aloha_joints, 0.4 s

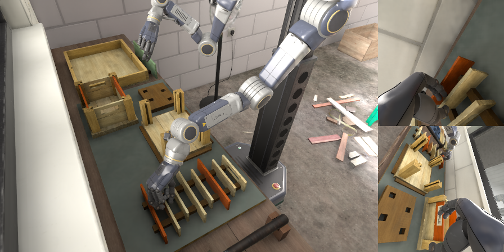R joints 53 26 -18 104 50 -103 -84, 455 -350 1027, 36 -19 -91, 46 89 0, 61, tips 15 9 124, 24 84 126, 6 84 125, -10 40 66, -22 39 60. L joints -11 39 24 49 -38 -46 -5, 666 284 859, 1 44 -90, -100 0 0, 16, tips 15 -31 124, 24 -62 125, 7 -62 125, -10 -40 66, -22 -39 60. Torso joints 678. Base. Camera 783 668 1550, -34 -65 -68, -88 48 -1
[-0.197, 0.685, 0.415, 0.855, -0.657, -0.805, -0.096, 0.17, 0.015, -0.031, 0.124, 0.024, -0.062, 0.125, 0.007, -0.062, 0.125, -0.010, -0.040, 0.066, -0.022, -0.039, 0.060, 0.925, 0.460, -0.306, 1.812, 0.866, -1.804, -1.461, 0.63, 0.015, 0.009, 0.124, 0.024, 0.084, 0.126, 0.006, 0.084, 0.125, -0.010, 0.040, 0.066, -0.022, 0.039, 0.060, 0.678, 0.000, 0.000, 0.000]

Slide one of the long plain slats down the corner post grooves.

[-0.189, 0.685, 0.411, 0.822, -0.671, -0.776, -0.072, 0.05, 0.015, -0.035, 0.124, 0.024, -0.054, 0.125, 0.007, -0.054, 0.125, -0.011, -0.040, 0.066, -0.021, -0.039, 0.059, 0.925, 0.460, -0.306, 1.812, 0.866, -1.804, -1.461, 0.63, 0.015, 0.009, 0.124, 0.024, 0.085, 0.126, 0.006, 0.084, 0.125, -0.010, 0.040, 0.066, -0.021, 0.039, 0.060, 0.678, 0.000, 0.000, 0.000]
